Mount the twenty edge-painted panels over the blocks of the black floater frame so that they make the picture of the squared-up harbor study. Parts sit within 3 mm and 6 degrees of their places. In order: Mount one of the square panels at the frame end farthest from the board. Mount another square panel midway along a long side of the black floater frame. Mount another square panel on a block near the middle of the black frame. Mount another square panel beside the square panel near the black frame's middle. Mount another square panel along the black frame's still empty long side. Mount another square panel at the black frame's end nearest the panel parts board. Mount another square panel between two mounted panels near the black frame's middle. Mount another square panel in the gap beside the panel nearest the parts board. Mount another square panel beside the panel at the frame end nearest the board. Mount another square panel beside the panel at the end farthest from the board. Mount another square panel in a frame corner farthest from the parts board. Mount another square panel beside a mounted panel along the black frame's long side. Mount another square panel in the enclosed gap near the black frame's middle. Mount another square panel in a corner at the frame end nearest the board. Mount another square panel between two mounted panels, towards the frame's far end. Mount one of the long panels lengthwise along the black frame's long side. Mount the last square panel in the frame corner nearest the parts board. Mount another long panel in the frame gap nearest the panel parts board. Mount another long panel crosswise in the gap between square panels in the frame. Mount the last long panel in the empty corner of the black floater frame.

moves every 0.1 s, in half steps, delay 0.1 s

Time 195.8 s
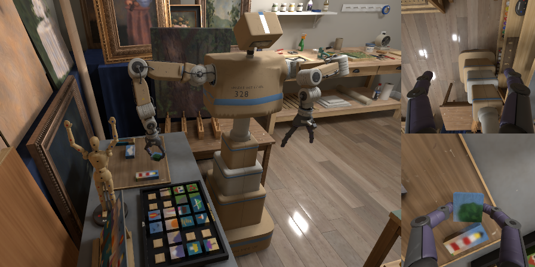C531 R444708537504598519598499481046t500469646i500531646e428593549 L616657501500600500403500474126t500575646i500426647e655577536

R506498422499424503500
R505498425499424503500
R505498425500424500500
R507496424500424500500
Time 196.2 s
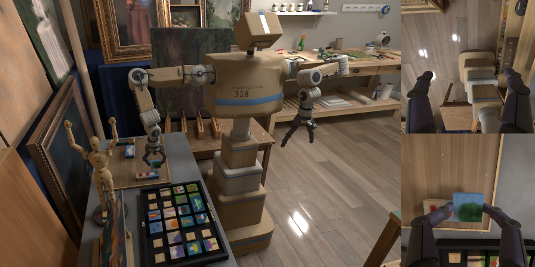C531 R445708520493598518593500536046t500469646i500531646e430604542 L616657501500600500403500474126t500575646i500426647e655577536

R507496424499424503500
R505496425499424503500
R505498425499422503500e525534458
R505502425499422503500e524524461
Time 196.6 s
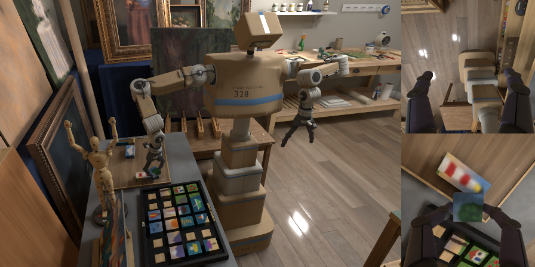C531 R446708503485598512560499580046t500469646i500531646e435613534 L616657501500600500403500474126t500575646i500426647e655578536

R505506428498424501500
R503510428500426500500
R505512428498426501500
R505510438498434501500
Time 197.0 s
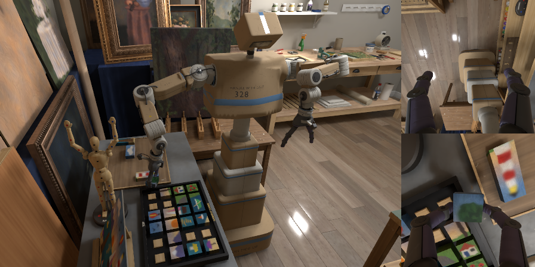C531 R446710487482598502508499600046t500469646i500531646e440617527 L616657501500600500403500474126t500575646i500426647e655578536

R503508453498448501500
R501504469498464501500
R501498488
hold
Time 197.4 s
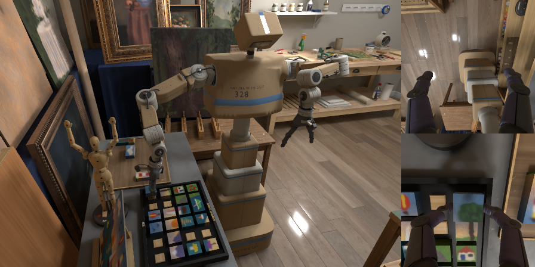C531 R447712477482598496475500597046t500469646i500531646e442619524 L616657501500600500403500474126t500575646i500426647e655578536

hold
hold
R504508505
R505520506
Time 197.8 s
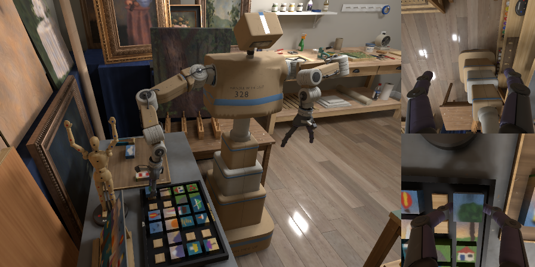C531 R447713477482598495475500597046t500469646i500531646e442619524 L616657501500600500403500474126t500575646i500426647e655578536

R505524506
R502520504
R502514504
R502506504
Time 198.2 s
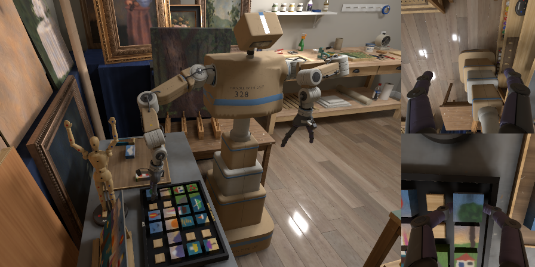C531 R447718478482598495475500597046t500469646i500531646e443622524 L616657501500600500403500474126t500575646i500426647e655578536

R502500504
hold
hold
hold
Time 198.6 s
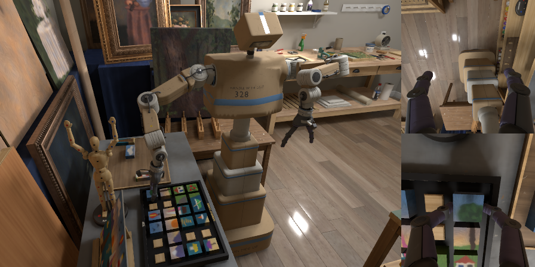C531 R447719478482598495475500597046t500468646i500531646e443622524 L616657501500600500403500474126t500575646i500426647e655578536

Rt500505499i500493499
R503496501t500501500i500499500
Rt500498500i500502500
Rt500497500i500503500
hold
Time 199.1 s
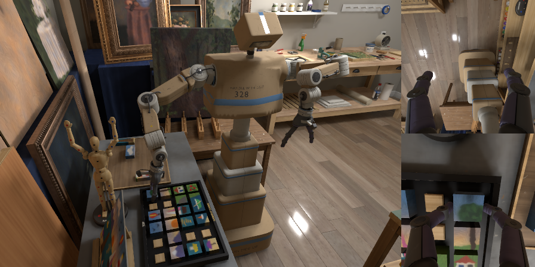C531 R448719478482598495475500597050t500466646i500533647e443622524 L616657501500600500403500474126t500575646i500426647e655578536

R501496502
R501492502
R501484502
R502478504
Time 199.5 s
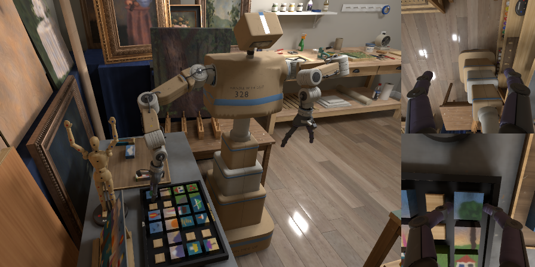C531 R448718477482598495475500597052t500465646i500534647e443621524 L616657501500600500403500474126t500575646i500426647e655578536

R502472504
R497466517
R487462539502500495500
R477466570502502490500
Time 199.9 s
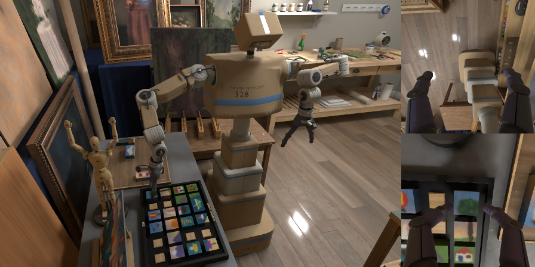C531 R446711481483598495475500597053t500465646i500534647e439617527 L616657500500600500403500474126t500575646i500426647e655578536

R469480600502502486500
R463496618503502483500
R460506624505502482500
R466508608506502484500
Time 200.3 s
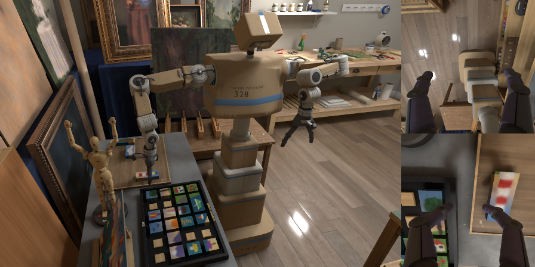C531 R439710503493600498476500597053t500465646i500534647e430603543 L616657501500600500403500474126t500575646i500426647e655578536

R472506588505502487500
R483502554502502490500
R492498526
hold
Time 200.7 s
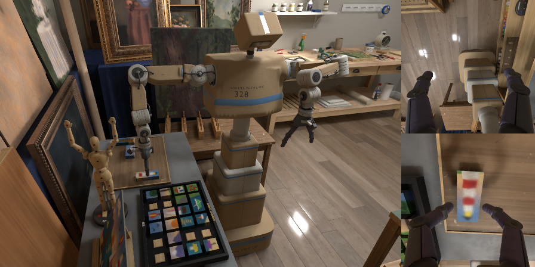C531 R435711516500600500477500597053t500465646i500534647e428596548 L616657501500600500403500474126t500575646i500426647e655578536

hold
hold
R500514500t500498500i500502500
R497530499
R497534499i500502500
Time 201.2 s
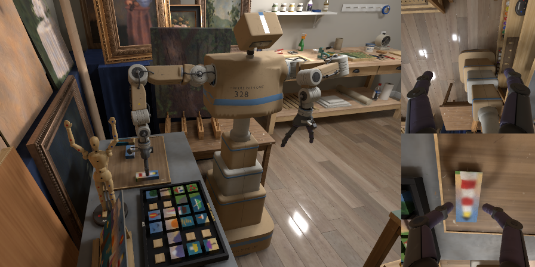C531 R434714516500600500478500597054t500464646i500535647e429599547 L616657501500600500403500474126t500575646i500426647e655578536

R500528500498502501500
R501518502
R502508504
R501502502
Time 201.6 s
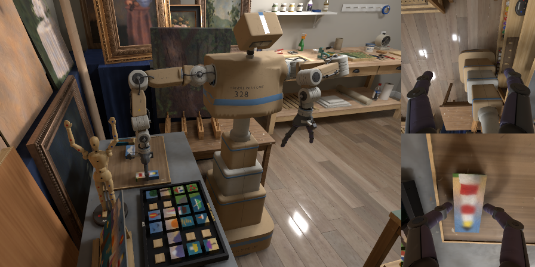C531 R434720515500600500478500598056t500463646i500536647e429602545 L616657501500600500403500474126t500575646i500426647e655578536

hold
hold
hold
Rt500505500i500495500
hold
